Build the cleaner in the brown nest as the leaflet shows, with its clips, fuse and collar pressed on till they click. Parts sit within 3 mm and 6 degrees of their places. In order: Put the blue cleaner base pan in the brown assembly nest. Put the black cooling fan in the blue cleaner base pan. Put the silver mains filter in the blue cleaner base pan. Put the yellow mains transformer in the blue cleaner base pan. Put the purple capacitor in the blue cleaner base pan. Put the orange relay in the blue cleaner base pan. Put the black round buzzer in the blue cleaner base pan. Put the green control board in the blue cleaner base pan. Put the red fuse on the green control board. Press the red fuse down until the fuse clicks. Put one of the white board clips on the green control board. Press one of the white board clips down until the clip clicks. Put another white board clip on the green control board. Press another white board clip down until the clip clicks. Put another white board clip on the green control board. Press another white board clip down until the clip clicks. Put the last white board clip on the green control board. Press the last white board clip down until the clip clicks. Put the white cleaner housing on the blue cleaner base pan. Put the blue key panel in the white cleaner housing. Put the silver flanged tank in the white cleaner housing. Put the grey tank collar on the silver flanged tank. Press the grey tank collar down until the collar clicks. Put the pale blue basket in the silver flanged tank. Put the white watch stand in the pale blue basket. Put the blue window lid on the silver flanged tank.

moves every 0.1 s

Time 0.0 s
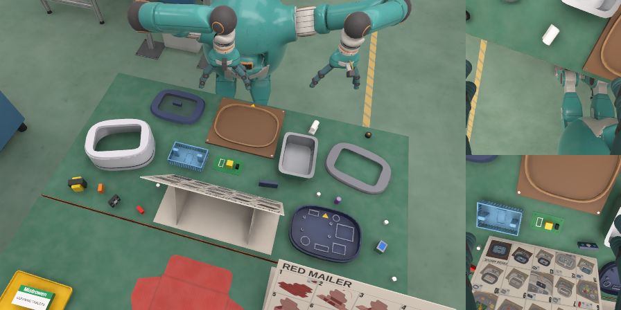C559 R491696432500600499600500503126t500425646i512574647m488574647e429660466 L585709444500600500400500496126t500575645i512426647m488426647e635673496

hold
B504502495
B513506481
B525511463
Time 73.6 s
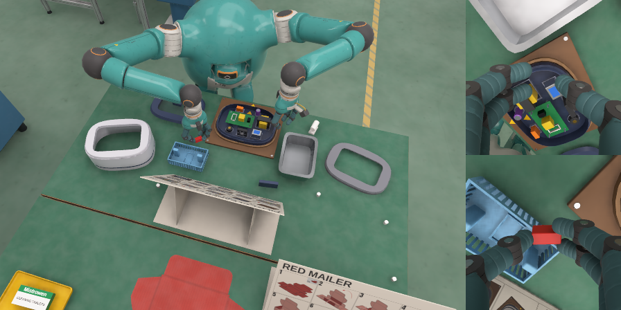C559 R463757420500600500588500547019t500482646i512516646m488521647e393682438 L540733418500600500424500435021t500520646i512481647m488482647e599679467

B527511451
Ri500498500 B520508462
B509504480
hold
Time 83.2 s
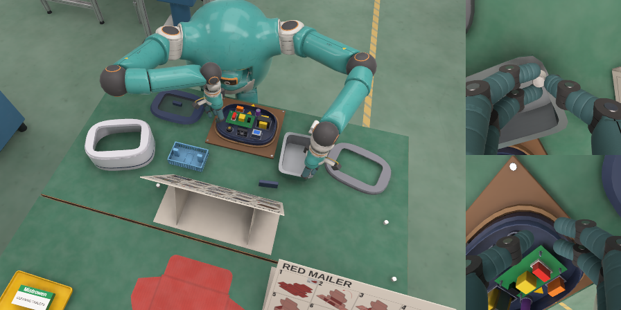C559 R479755443502600501436501577018t500482645i512518647m488517646e404692428 L562752383500600500433500426001t500509645i512489646m488492647e602691446

R463502469499453500500t500498501e458536514 L457503542500540500500
R464502471499455500500e462516520 L459503541500539501500
R466501472498456499500 L460502539501538501500
R467501471498456499500 L459503539501538500500e491496494
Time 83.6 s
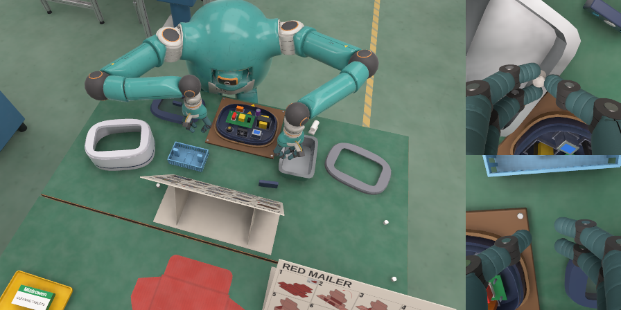C559 R463756430503600500402503520021t500480646i512518647m488518647e386703436 L544753401500600500403500476001t500509645i512489646m488492647e602690447

R466501471498456499500 L459503538501537500500e489497492
R466501472498456499500 L460504539501537501500e486499490
R466502472498456499500 L460504539501537501500e483500488
R466501471498456499500 L460502539501538500500e477497486
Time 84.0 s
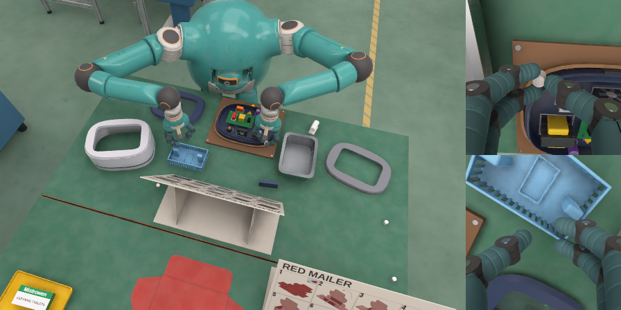C559 R448756417505600500410504457021t500480646i512518647m488518647e376703445 L526754418500600500405500532001t500509645i512489646m488492647e596689442

R465501470498455499500 L459502540501539500500
R465502470498454499500 L458503540501539501500
R465501471497454499500 L458503540501538501500
R469501465497456499500 L459503540501538500500
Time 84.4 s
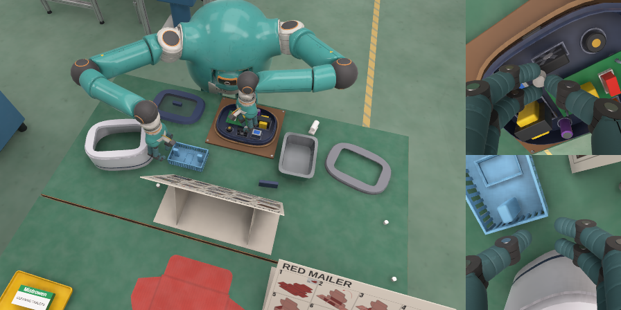C559 R435757405506600501449504414021t500480646i512518647m488518647e372704451 L510755433500600500434500575001t500509645i512489646m488492647e581689435

R475501456497459499500e507505490 L459503539500538500500e454498486
R488506451498469499500e516507479 L466506532500532501500
R505512453498485500500e524513471 L480512520501520501500
R512518465499495501500 L491513509501509501500
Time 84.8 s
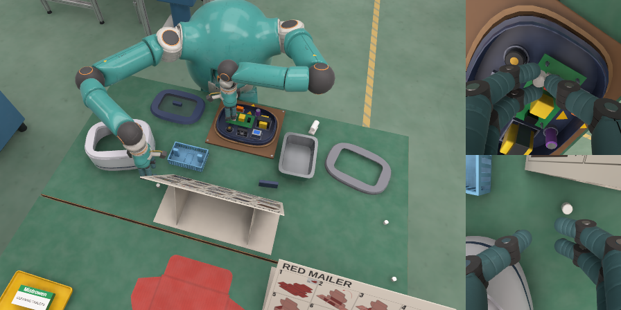C559 R427759384507600501499501400021t500480646i512518647m488518647e378708443 L493758449500600500482500598001t500509645i512489646m488492647e564690430

R509522482 L498507503
R504517494 L500501501500500500500
hold
hold
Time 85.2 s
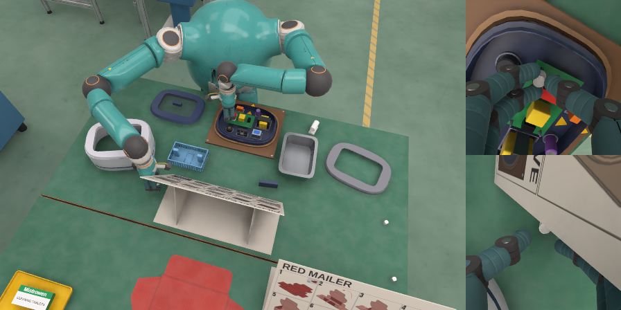C559 R429766379506600501500501400021t500480646i512518647m488518647e381712439 L492760450500600500484500599001t500509645i512489646m488492647e563691430

R500500500
hold
L499501500
L499503501499500499500
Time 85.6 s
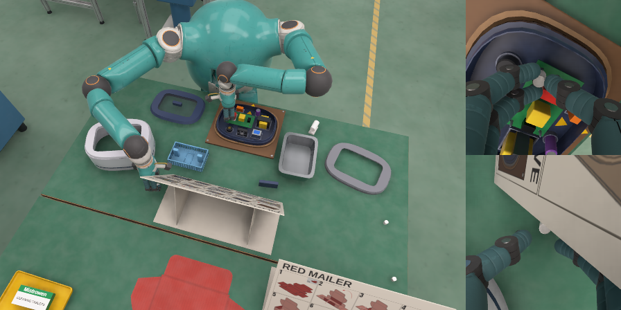C559 R429766379506600500500500400021t500480646i512518647m488518647e381712439 L492761450500600500484500599001t500509645i512489646m488492647e563691430

L499505501
L499506500499500499500
L500507500
L500507500
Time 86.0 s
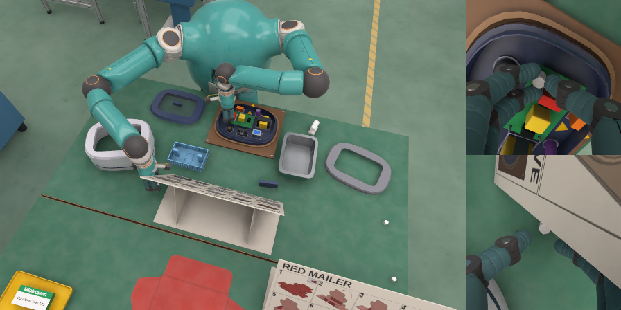C559 R429766379506600500500500400021t500480646i512518647m488518647e381712439 L492763450502600499484501599001t500509645i512489646m488492646e561692429

L501506500
hold
hold
hold
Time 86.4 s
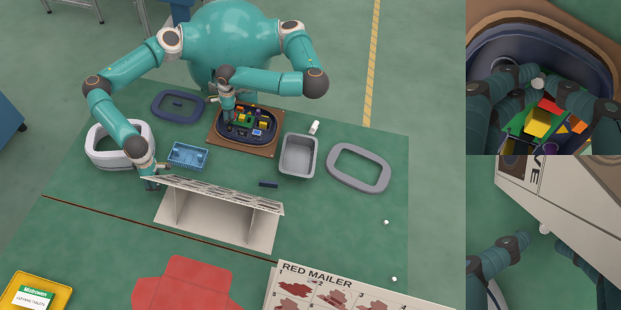C559 R429766379506600500500500400021t500480646i512518647m488518647e381712439 L492764450502600499484501599001t500509645i512489646m488493646e561693429

L500501500
L500503500
hold
hold
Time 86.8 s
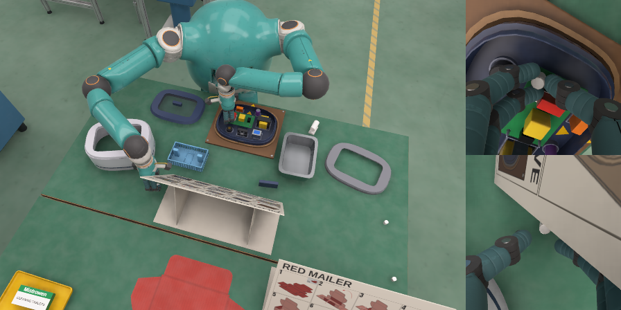C559 R429766379506600500500500400021t500480646i512518647m488518647e381712439 L492765450502600499484501599001t500509645i512489646m488493646e561694429

hold
Lt500499500i500501500m500501500
L500500499t500500499i500501500m500501500
L500500498t500501500i500498500m500498500
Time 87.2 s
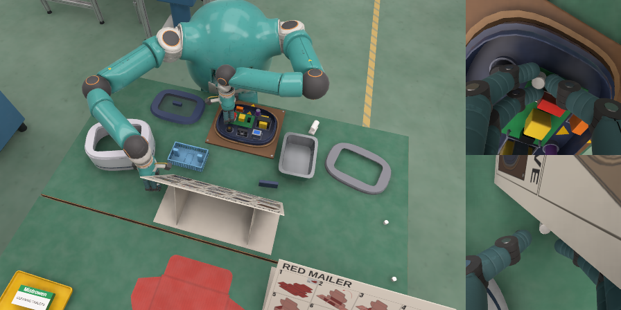C559 R429766379506600500500500400021t500480646i512518647m488518647e381712439 L492765450502600499484501599002t500510645i512489647m488493646e561694429

Lt500503500i500497500m500497500
L500500498t500504500i500495500m500495500
L500499498i500496500m500495500
L500494499i500499500
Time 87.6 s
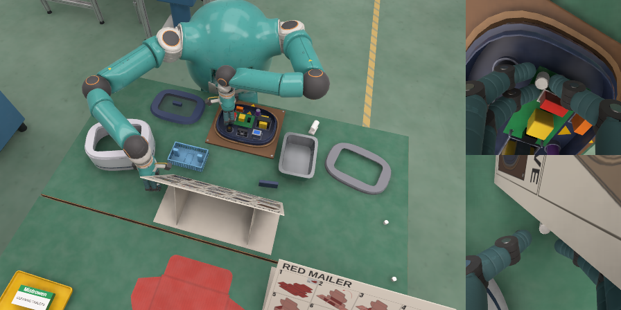C559 R429766379506600500500500400021t500480646i512518647m488518647e381712439 L492765450502600499484501599010t500514645i512484646m488489646e562694429

L500489500i500501500
L500489498t500501500i500501500m500497500
L501493496
L501497491501500501500t500502500
